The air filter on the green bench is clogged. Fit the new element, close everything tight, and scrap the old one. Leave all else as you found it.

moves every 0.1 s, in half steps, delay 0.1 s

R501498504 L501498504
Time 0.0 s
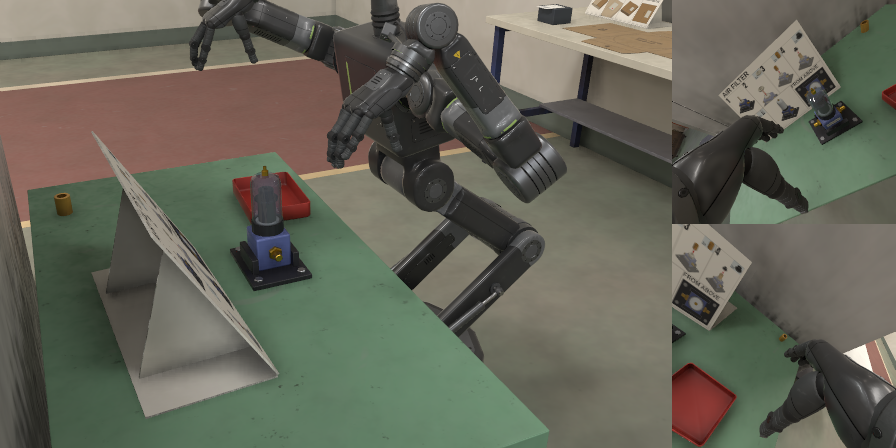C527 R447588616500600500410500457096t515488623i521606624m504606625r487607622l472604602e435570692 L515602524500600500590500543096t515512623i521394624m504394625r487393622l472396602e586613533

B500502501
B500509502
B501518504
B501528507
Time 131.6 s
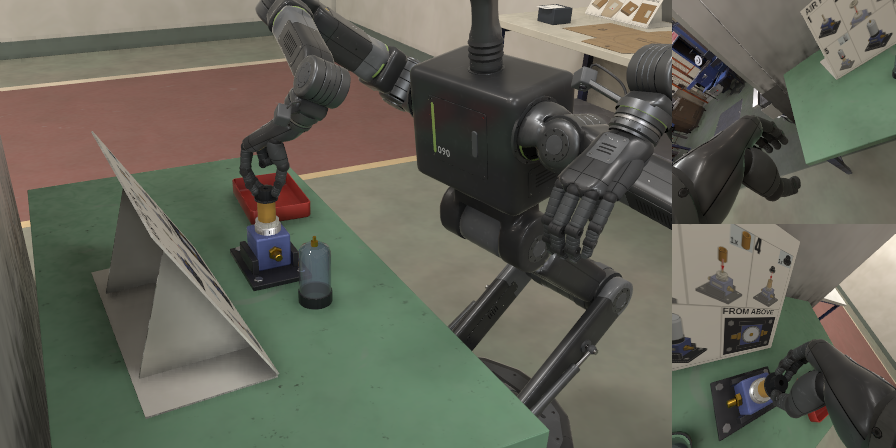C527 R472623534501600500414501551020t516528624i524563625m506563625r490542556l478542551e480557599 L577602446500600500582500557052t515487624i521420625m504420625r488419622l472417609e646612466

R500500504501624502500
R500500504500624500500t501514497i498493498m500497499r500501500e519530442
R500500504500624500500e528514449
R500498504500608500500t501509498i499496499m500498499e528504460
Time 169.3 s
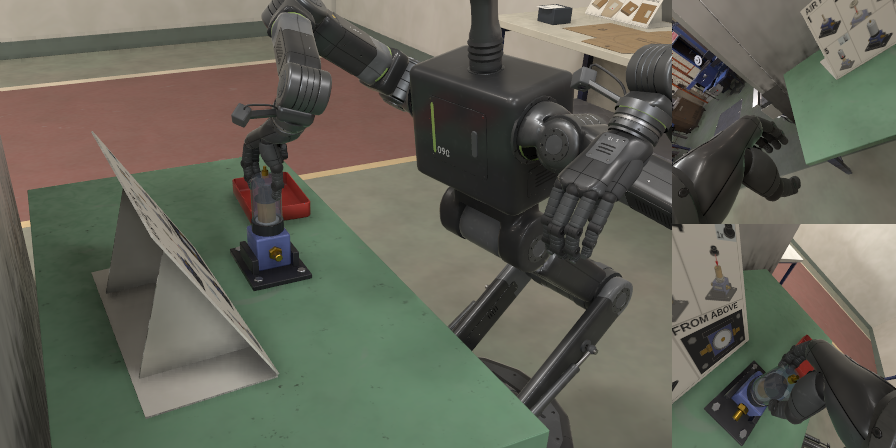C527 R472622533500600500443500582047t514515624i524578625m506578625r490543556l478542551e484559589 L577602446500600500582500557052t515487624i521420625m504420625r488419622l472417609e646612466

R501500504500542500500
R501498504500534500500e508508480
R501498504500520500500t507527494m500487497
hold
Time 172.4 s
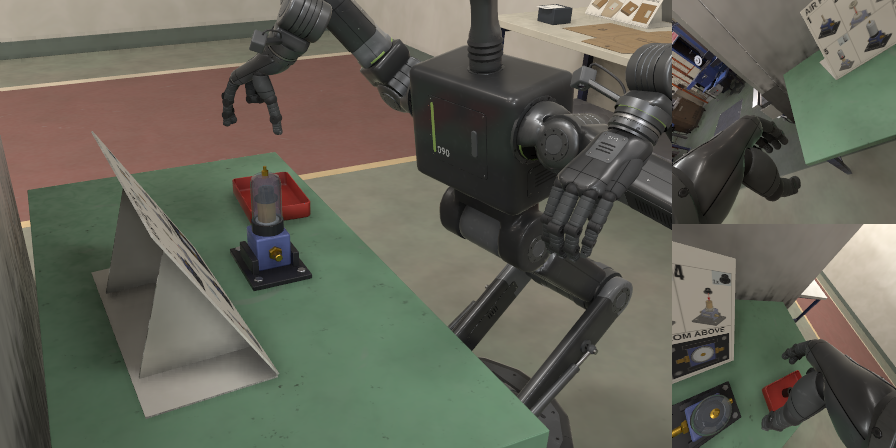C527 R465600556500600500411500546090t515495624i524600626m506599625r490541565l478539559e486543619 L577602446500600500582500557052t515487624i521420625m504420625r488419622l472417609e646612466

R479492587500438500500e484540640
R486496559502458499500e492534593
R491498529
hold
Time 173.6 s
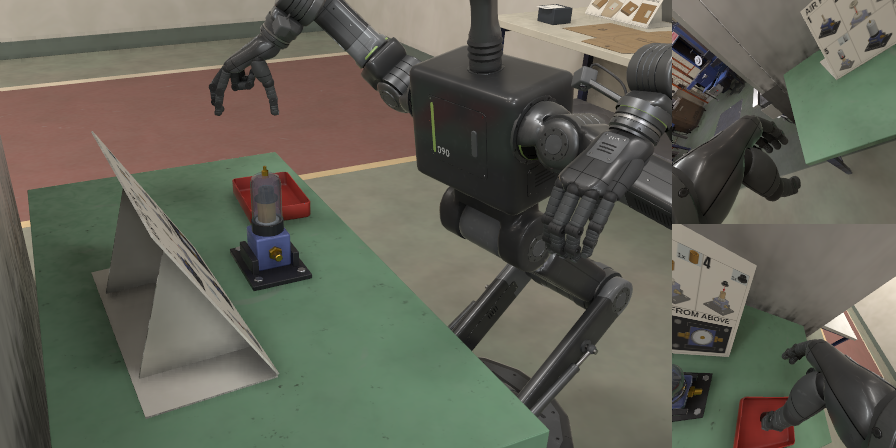C527 R461599571500600500400500509090t515495624i524600626m506599625r490540566l478539559e482551649 L577602446500600500582500557052t515487624i521420625m504420625r488419622l472417609e646613466

hold
hold
hold
hold
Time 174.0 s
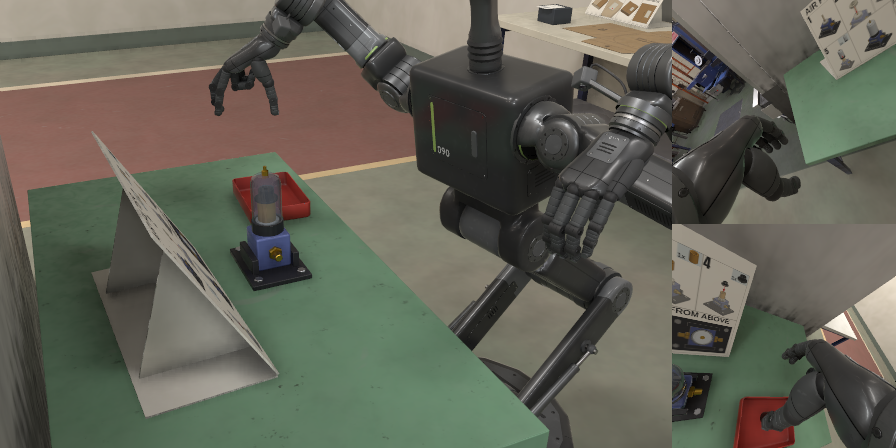C527 R461599571500600500400500509090t515495624i524600626m506599625r490540566l478539559e482551649 L577602446500600500582500557052t515487624i521420625m504420625r488419622l472417609e646613466

done
